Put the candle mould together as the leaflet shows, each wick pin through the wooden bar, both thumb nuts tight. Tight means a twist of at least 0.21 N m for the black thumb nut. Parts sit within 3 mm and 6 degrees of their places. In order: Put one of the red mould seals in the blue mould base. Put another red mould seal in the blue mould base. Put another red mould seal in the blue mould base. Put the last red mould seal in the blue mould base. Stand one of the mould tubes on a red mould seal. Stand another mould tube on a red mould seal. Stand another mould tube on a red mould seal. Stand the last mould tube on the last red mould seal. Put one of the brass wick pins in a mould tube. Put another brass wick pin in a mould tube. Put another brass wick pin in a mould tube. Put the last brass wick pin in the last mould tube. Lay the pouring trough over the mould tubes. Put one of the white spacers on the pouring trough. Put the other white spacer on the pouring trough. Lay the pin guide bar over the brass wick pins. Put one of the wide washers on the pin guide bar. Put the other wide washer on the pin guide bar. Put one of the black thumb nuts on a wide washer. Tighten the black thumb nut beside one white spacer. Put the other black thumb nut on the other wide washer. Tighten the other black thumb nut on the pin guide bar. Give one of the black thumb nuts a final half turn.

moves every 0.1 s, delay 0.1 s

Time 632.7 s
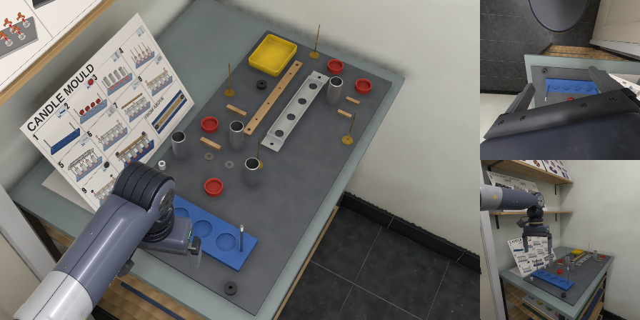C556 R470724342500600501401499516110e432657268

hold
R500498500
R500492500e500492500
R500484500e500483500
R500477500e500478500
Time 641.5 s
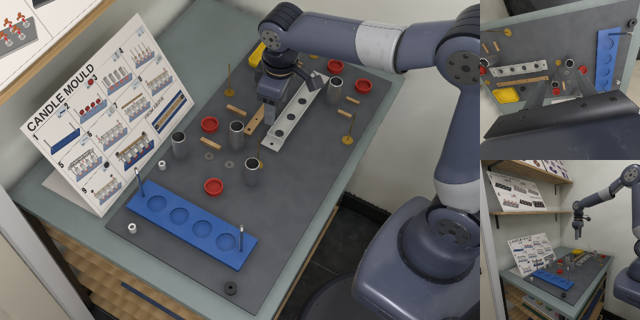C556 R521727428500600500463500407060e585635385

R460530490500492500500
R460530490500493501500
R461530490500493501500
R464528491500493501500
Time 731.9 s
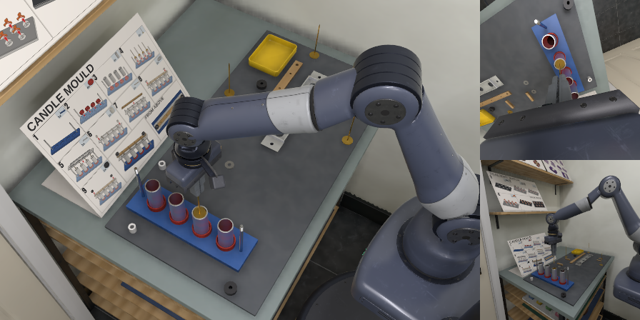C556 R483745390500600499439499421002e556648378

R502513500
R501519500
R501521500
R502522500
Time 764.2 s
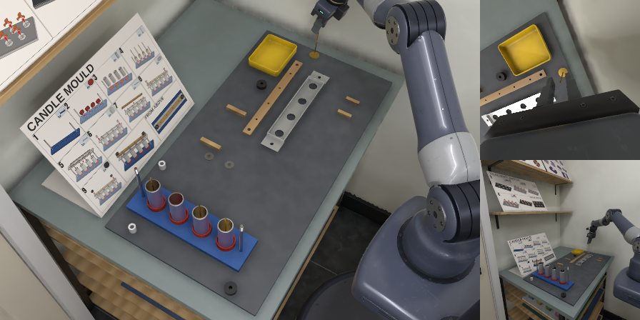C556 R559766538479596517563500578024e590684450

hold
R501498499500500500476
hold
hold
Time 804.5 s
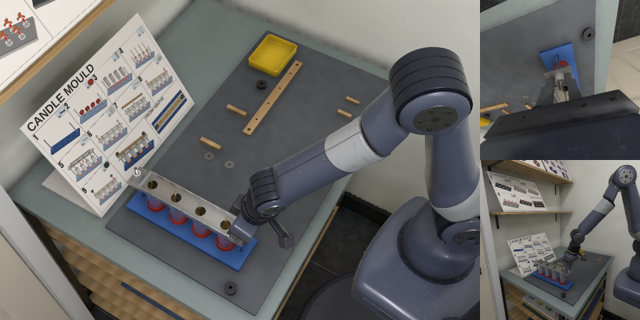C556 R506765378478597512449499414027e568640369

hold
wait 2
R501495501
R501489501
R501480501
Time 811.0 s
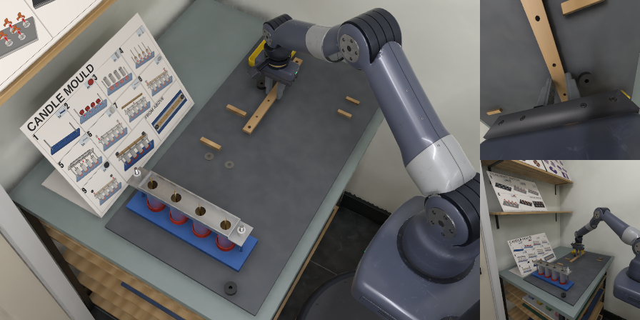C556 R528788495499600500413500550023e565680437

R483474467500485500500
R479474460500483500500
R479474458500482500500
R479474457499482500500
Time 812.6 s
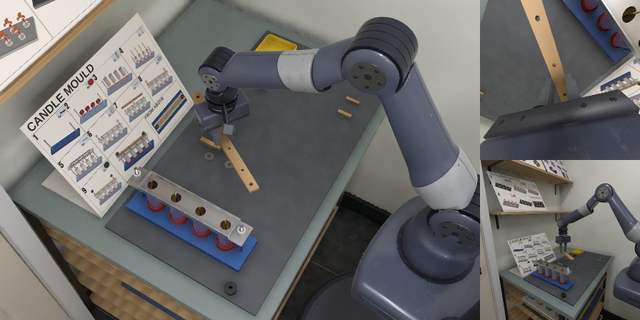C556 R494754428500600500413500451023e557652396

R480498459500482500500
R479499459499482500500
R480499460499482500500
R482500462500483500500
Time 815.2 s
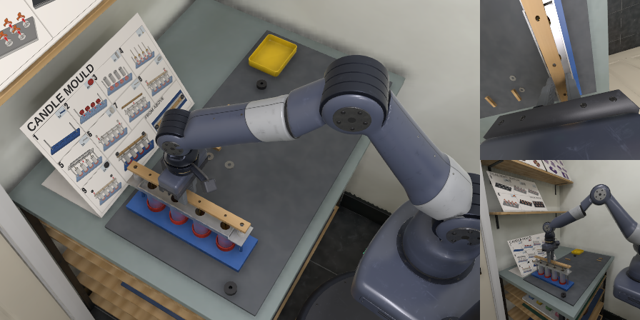C556 R476758395500600500449500414023e547656381

hold
R501500501
R501502501
R501504500
R501505500
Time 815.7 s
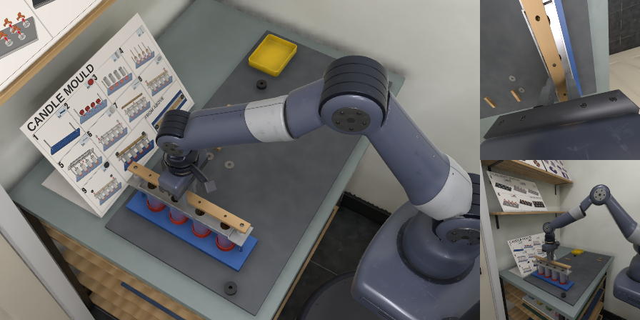C556 R476759395500600500449499414023e547656381

R501505500
R502505500
R502505500
R501503500
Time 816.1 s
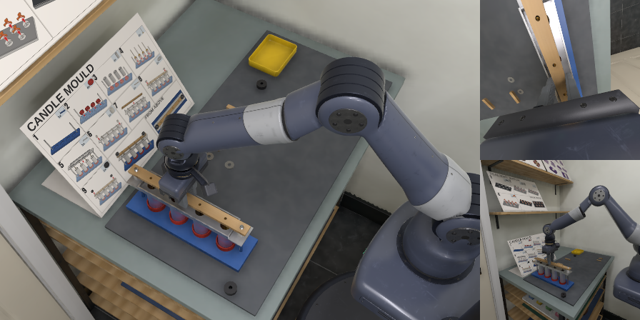C556 R476761395500600500449500414023e546657381

hold
R501500501
hold
R501500500500500500510
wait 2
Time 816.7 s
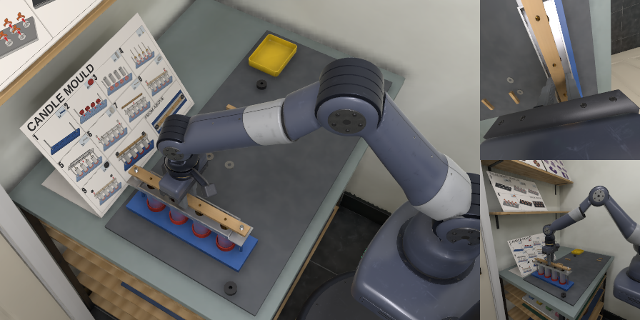C556 R476762395500600500449500414027e545657381

hold
hold
R502499501
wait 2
R501499500
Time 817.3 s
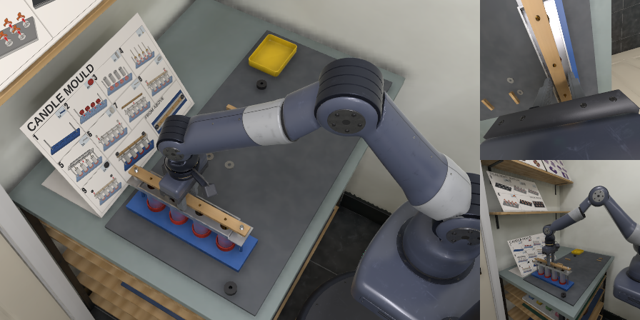C556 R476762395500600500449500414033e545658381

hold
R501495500
R502490501
R504484505500501500500
R508481512500503500505
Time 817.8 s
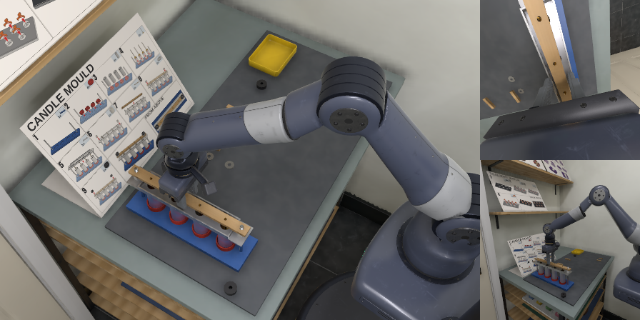C556 R476759395500600500449500414033e546657381

R514486525500507500500
R521495537500510500500
R524506543500511500500
R525513544500512500500
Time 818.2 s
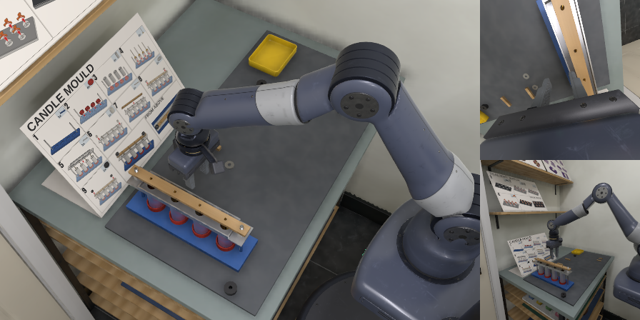C556 R483756407500600500440500420038e551653385

R523522541500511500500
R521530537500510500500
R519536533500509500500
R517538530500508500500
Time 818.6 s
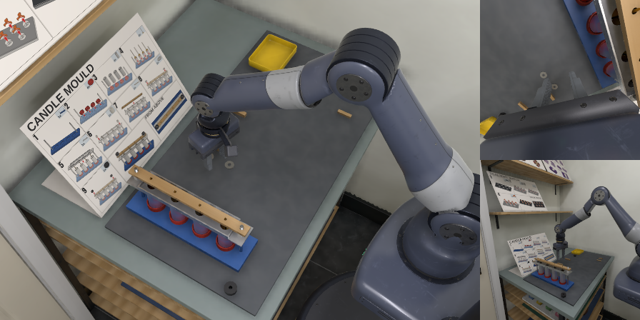C556 R492767424500600499428499431038e552655395

R516537528501508500500
R515534525501507500500
R512525519500505500500
R508516512500503501500
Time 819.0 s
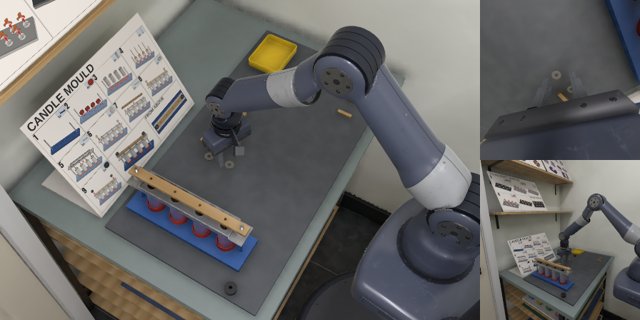C556 R498782436500600499420500440038e549663404

R504507506501502501500
hold
hold
hold
hold
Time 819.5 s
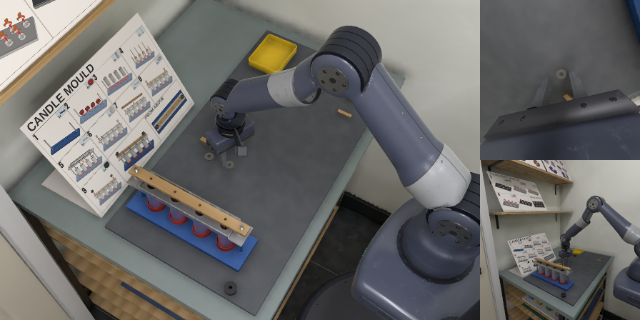C556 R499785438499600500419499442038e548666407

hold
R501499499
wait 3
R500505500
R499511500
R499513500
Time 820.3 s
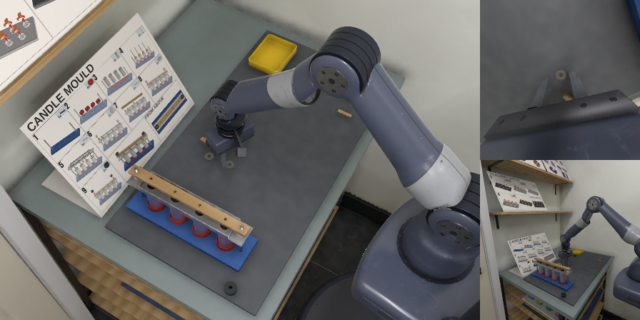C556 R499787438499600500419499442038e548666407

R499512501
R500511501
R501508500
R501504500
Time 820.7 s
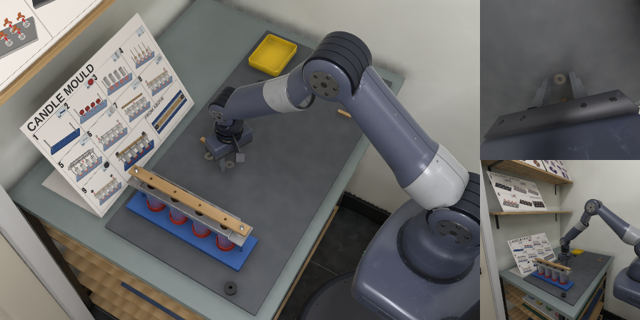C556 R498792438499600500419500442038e545670409

hold
hold
R501501500500500500481
hold
hold
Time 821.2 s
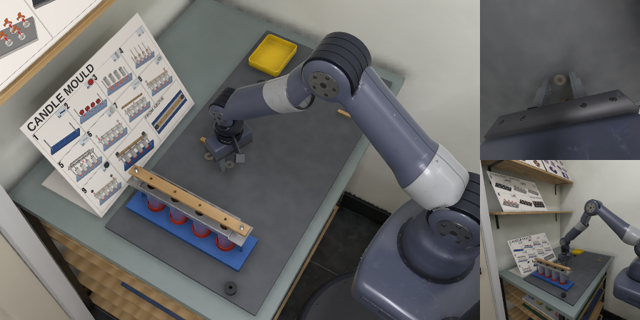C556 R498792438499600500419499442033e545670409

hold
hold
hold
R501496499500500500496
R501490499
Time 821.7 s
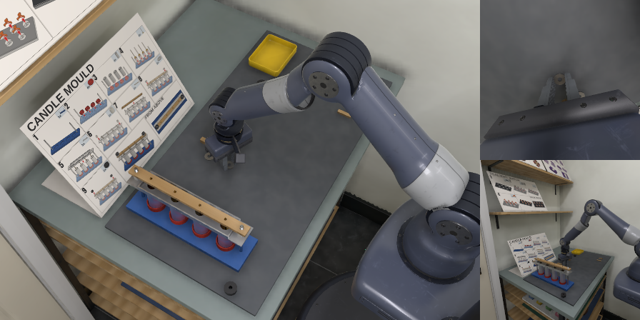C556 R498792438499600500419499442022e545670409

R502480497500499500500
R502472492500498500500
R503465481500495500500
R505463470500492500500
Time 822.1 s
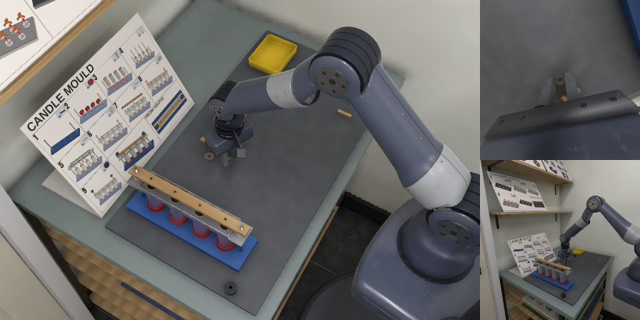C556 R498783436499600500420499440022e548665406

R505462465500491500500
R505462462500491500500
R506464460499490500500
R507467458499489499500
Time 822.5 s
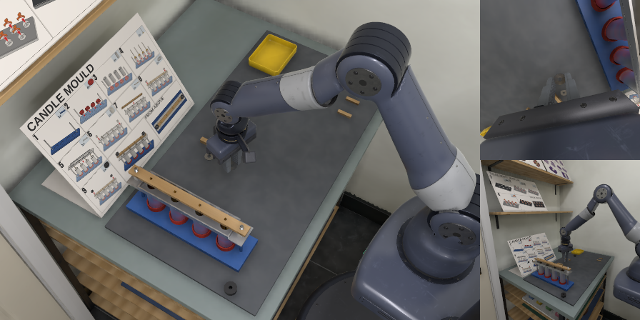C556 R500767420499600500429500429022e555653395

R507471454499489499500
R507476451500488500500
R507483450500487500500
R507489449499487500500
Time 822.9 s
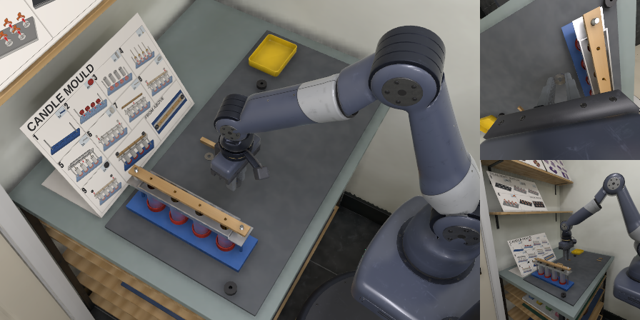C556 R503756400499600500443500418022e564644383

R507494452499488500500
R506497457499489500500
R504499468499492500500
R503500480500495500500
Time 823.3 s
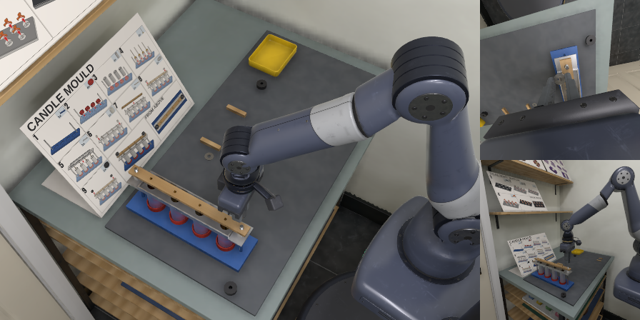C556 R506754381500600500458500409022e568640374

R502500490
R501499497499499500500
R501499501
hold
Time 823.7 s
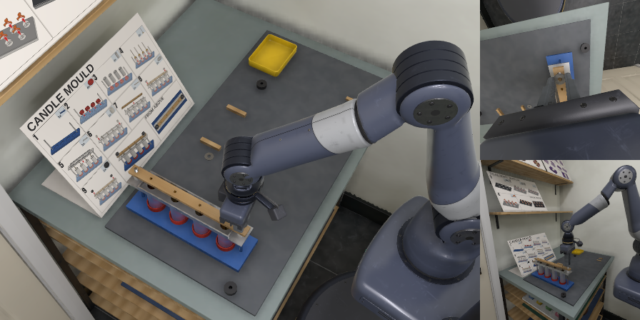C556 R506754377500600499461499408022e569640372

hold
hold
hold
R501500501
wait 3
R501504501
R501509501
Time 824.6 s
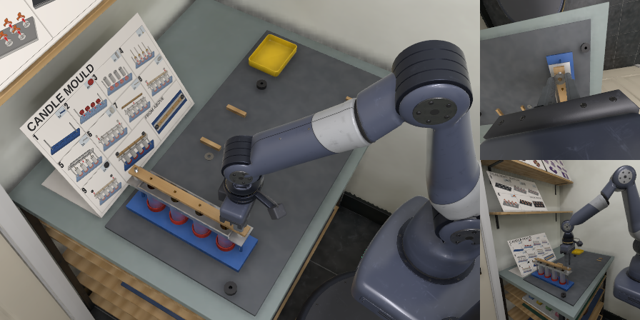C556 R506754377500600499461499408022e569640372

R501510500
R501507500
hold
hold
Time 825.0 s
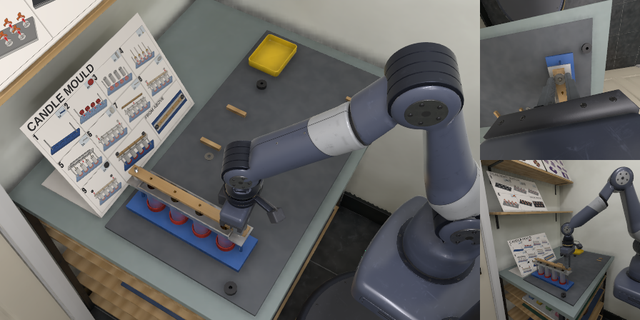C556 R506758377500600499461499408022e567641372

hold
R501502501
R501505501
R501506500
R501505500
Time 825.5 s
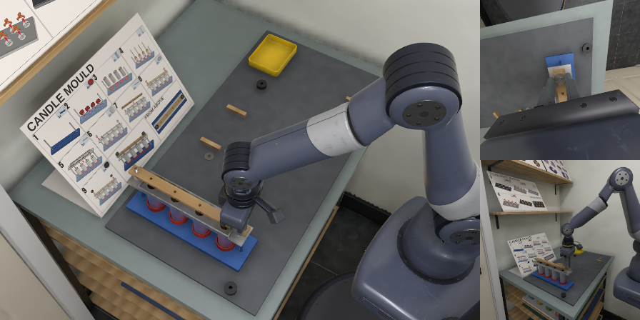C556 R506759377500600499461499408022e566641373

hold
hold
R501500501500500500511
hold
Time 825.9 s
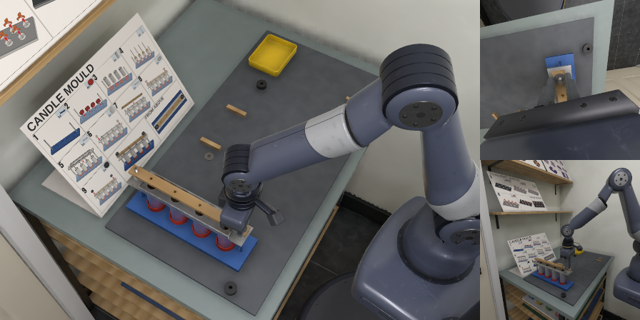C556 R506760377500600499461499408022e565642373

hold
R501500500
hold
hold
hold
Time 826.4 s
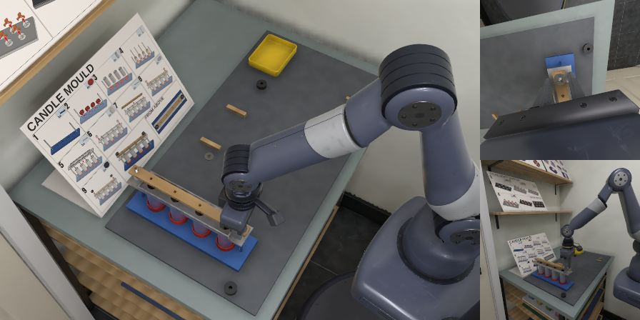C556 R506760377500600499461499408033e565642373

R501494501
R501489502500501500500
R499485508500505500500
R496485516500509500505
R493489524500513500500
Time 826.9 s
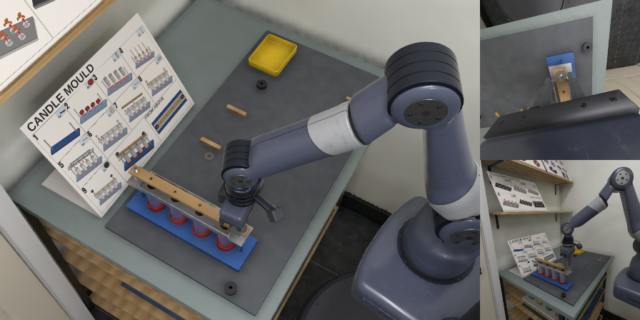C556 R506757378500600499458499409033e567641373

R492495530500516500500
R492498533501518500500
R492498533501518500500
R491499532500518500500
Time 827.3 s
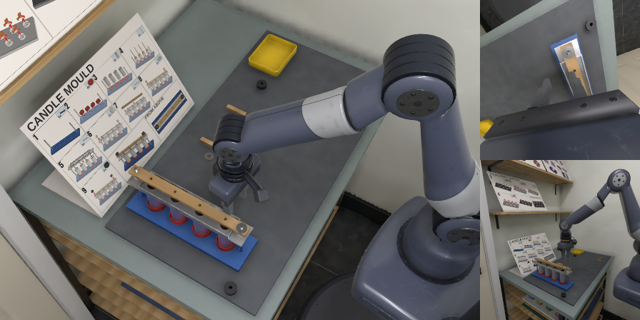C556 R502754392500600500436500423038e565642379

R491502533500518501500
R491505533500518501500
R491508533500518500500
R491511532501518500500
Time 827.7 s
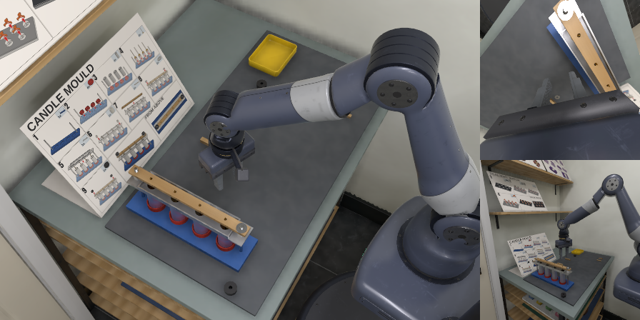C556 R498755404500600499420499440038e561645384

R492515532501518500500
R492518532500518500500
R492521533500518500500
R491525533501518501500
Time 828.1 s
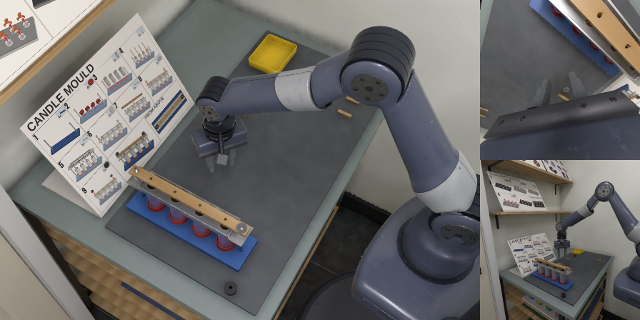C556 R493761418500600499407500464038e555652392

R491528532501518501500
R491529532500518501500
R492529531500518500500
R493528530501517500500
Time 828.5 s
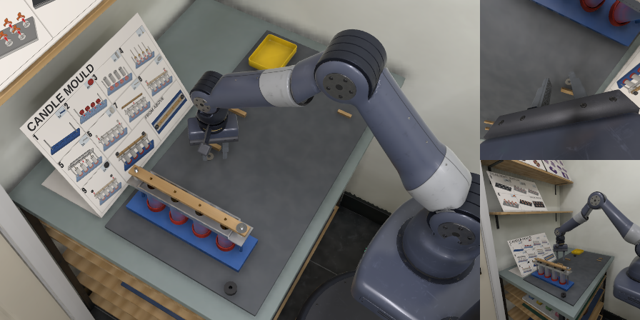C556 R489773432500600499400500491038e547663401

R493525526501515501500
R495518519500511501500
R498511512500507500500
R500504506
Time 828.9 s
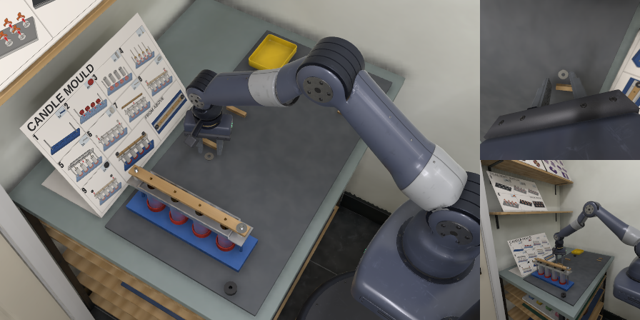C556 R486784443500600499401500513038e542674409

hold
R501499500
hold
hold
hold
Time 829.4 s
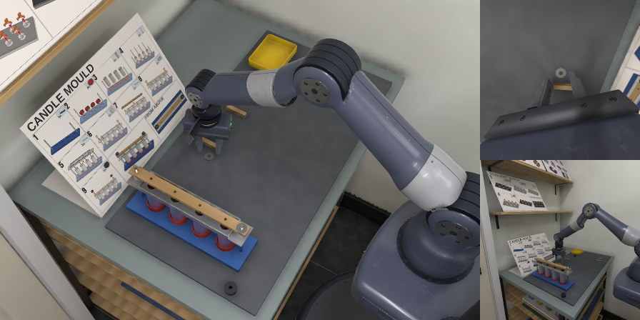C556 R485785445500600500401500516038e542675410

R501499499
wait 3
R500504500
R500510500
R500514500
R500513500
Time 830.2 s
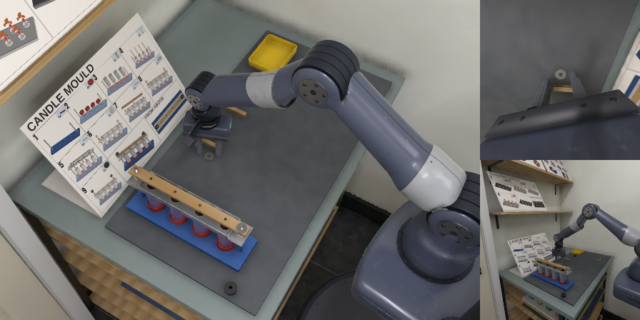C556 R485787445500600499401500516038e541677410

R501511500
R501508500
R501504500
hold
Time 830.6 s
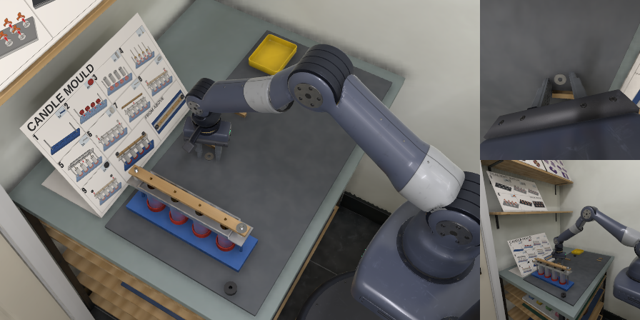C556 R485792445500600500401500516038e540680411

hold
R501501500500500500482
hold
hold
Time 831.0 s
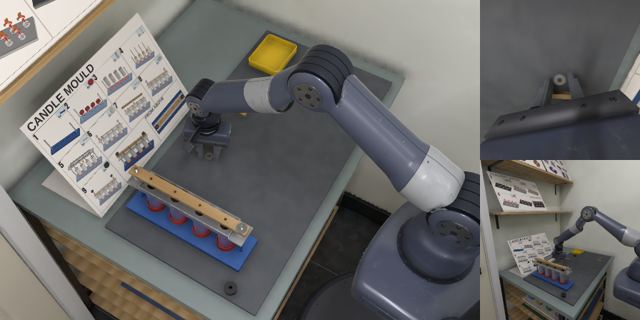C556 R485792445499600500401500516027e540680411

hold
R501501500500500500493
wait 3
R502496500
R501489500
R499478498
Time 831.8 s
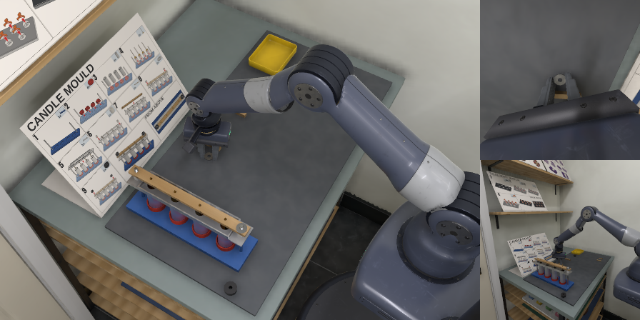C556 R485792445500600500401500516023e540680411

R495470494500499500500
R487464488500497500500
R479460483500496500500
R475458479500495500500
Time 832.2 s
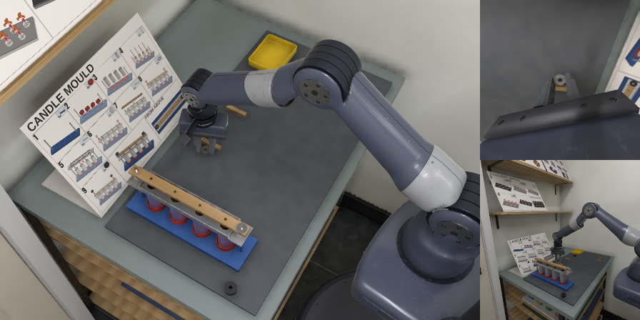C556 R482780442499600500401499514023e542674408

R474459477500494500500
R472462475500494500500
R469466473500493500500
R464473469500492500500
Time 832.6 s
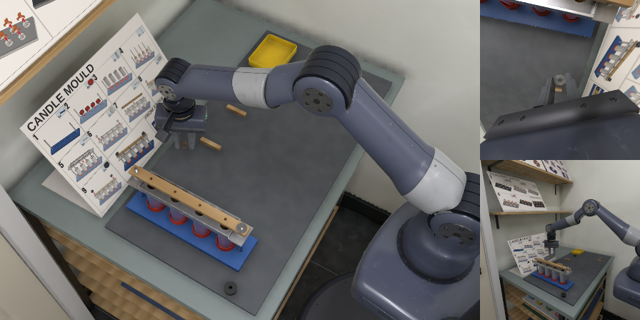C556 R470763433500600500400500505023e540671400

R463480468499492500500
R463487468499492500500
R467493471500493501500
R475498478500495501500
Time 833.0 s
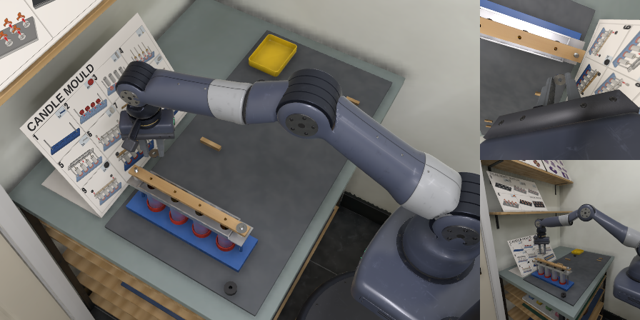C556 R454754419500600499400500493023e532679394

R485499486500497501500
R494500494
R499499498500499500500
hold
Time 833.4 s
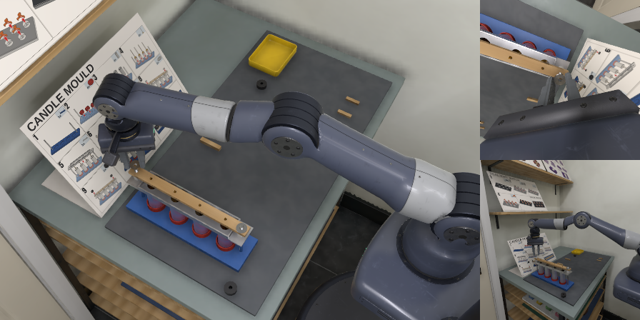C556 R445754412499600500401499488023e527688390

hold
R502503501
R502508501
R501509500
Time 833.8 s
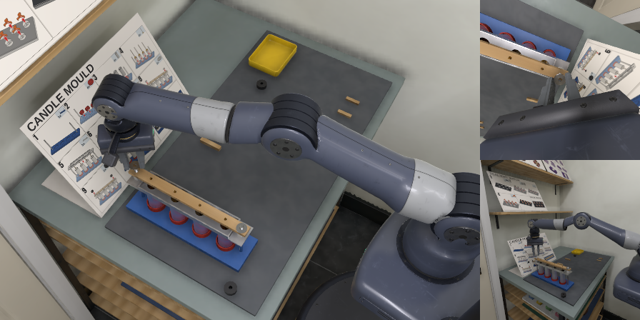C556 R445754412500600500401500487023e527689390

R501506500
R502502500
R502500500
hold
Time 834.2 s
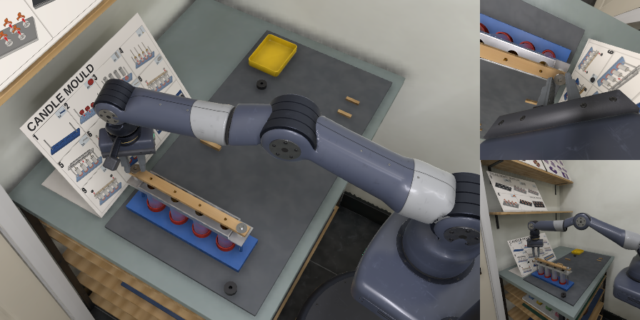C556 R445757412500600500401500487023e527689391

hold
R501502500
R502505500
R502505500
R502503500
